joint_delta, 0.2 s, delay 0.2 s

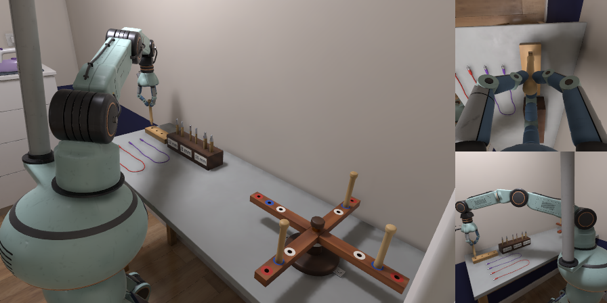R joints -48 62 37 -6 76 84, 455 516 148, 0 0 -100, 82 -57 0, 7, tips 0 -13 144, 9 5 144, -9 6 144. Torso joints 287. Base. Camera -256 -682 575, 65 62 -44, 70 -71 3

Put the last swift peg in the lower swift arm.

R501481526500494500524t500528481i467481469m533481470 B500500500
